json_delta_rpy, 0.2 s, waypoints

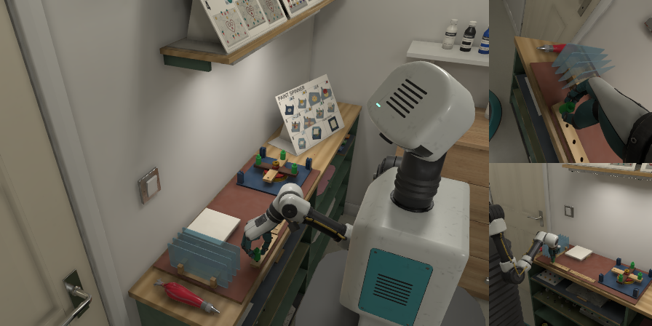R 378 -227 63, 0 0 -100, 80 61 0, 17, tips 16 30 125, 24 63 125, 7 62 126, -10 41 58, -21 40 53. Base. Camera 10 583 970, 38 -75 -54, -90 -45 -1

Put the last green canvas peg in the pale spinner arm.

{"arm": {"position": {"x": 5.0, "y": -14.3, "z": 13.9}, "rotation": {"roll": 0.5, "pitch": -0.1, "yaw": -1.5}, "grip": 0.02, "thumb": {"thumb_x": 0.8, "thumb_y": 11.8, "thumb_z": -3.0}, "index": {"index_x": -0.7, "index_y": -4.4, "index_z": -1.7}, "middle": {"middle_x": -0.3, "middle_y": -6.5, "middle_z": -2.8}, "ring": {"ring_x": -0.1, "ring_y": 0.3, "ring_z": -0.6}, "little": {"little_x": 0.0, "little_y": 1.0, "little_z": -1.0}}, "base": {"forward": 0.0, "left": 0.2, "turn_left": 0.0}}
